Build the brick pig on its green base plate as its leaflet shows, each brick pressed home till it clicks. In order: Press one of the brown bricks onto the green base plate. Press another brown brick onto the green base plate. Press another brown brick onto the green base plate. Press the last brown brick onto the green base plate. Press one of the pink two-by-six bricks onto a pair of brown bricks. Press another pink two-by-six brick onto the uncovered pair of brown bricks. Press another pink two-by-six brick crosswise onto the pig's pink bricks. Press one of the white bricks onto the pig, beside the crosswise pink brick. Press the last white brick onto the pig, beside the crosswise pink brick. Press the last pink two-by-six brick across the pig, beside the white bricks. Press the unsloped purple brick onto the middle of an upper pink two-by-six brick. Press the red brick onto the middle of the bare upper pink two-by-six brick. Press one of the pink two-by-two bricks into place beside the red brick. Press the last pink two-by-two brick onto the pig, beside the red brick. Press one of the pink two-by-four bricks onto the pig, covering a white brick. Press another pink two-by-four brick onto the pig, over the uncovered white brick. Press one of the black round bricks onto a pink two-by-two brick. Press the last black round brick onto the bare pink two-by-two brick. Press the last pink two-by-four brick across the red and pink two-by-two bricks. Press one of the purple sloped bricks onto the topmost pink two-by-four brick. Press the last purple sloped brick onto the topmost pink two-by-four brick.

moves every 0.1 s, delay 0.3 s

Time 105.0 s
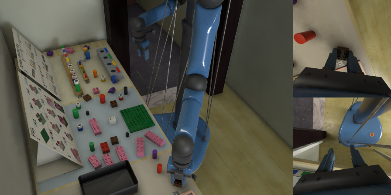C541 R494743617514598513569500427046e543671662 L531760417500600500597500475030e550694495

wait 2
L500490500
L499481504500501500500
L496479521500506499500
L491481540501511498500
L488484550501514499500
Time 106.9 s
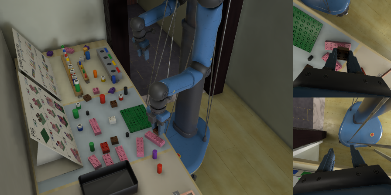C541 R493743617514598513569500427046e543671662 L510745475502600499568498427030e562702533

L483514541501513502500
L486513534501510502500
L490512526501508501500
L493509517500506500500
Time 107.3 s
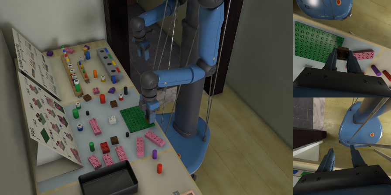C541 R494743617514598513569500427046e543671662 L501749496502600499551498414030e569702536

L496505510500503500500
L498502505
hold
hold
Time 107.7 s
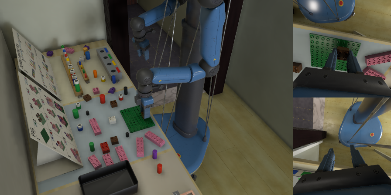C541 R494743617514598513569500427046e543671662 L496754507500600499540499408030e571702535

hold
L499504499
L498508499501500501500
L498507499
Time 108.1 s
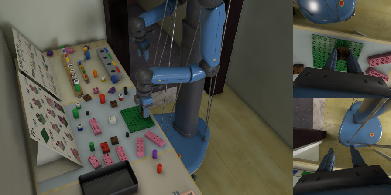C541 R494743617514598513569500427046e543671662 L496755509500600499539499408030e571702535

L500505500500500500500
L500505500
L500505500
L500506500
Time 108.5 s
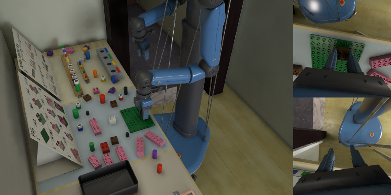C541 R493743617514598513569500427046e543671662 L495757508500600500539500408030e571702535

L500509500
L500511500
L500511500
L500512499
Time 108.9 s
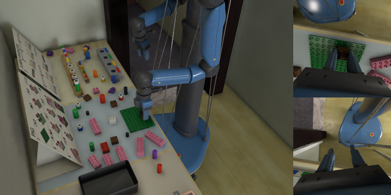C541 R494743617514598513569500427046e543671662 L495759508500600500539500408030e571702535

hold
hold
L500507500500500500510
L500502500500500500509
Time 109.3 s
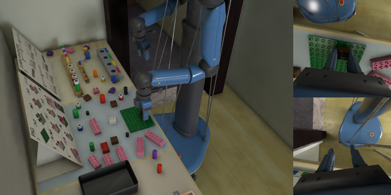C541 R494743617514598513569500427046e543671662 L495759508500600500539500408030e570702535

L500501500
hold
hold
L500498500
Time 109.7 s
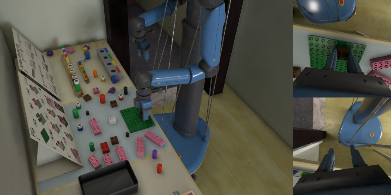C541 R493743616514598513569500427046e543671662 L495759508500600500539500408030e571702535

L500487500
L498477498500500500506
L487478487500501500500
L474484474
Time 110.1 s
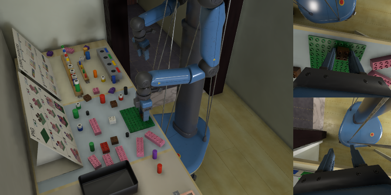C541 R494743617514598513569500427046e543671662 L495758508500600500539500408039e571702535

L468489468500502500500
L468493467
L469497467500502500500
L469500467499503500500
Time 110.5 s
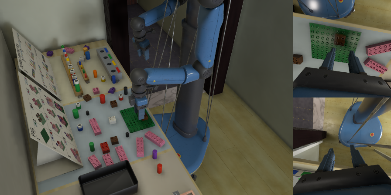C541 R494743617514598513569500427046e543671662 L488750501500600500538500408044e563702532

L469502467499503500500
L470504467500502500500
L473507470500502501500
L478509475500502501500
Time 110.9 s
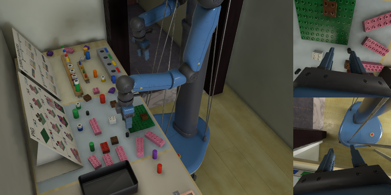C541 R493743617514598513569500427046e543671662 L474749486500600500534500406045e546701524

L484508482
L490505488500501500500
L495503494
hold
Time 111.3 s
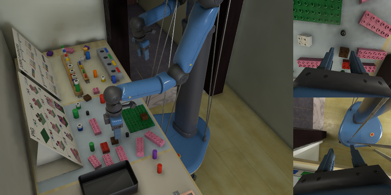C541 R493743616514598513569500427046e543671662 L464752473500600501532501405045e533697515

hold
hold
L501510501499500500500
L501519501499500500460
L501517501500500500460
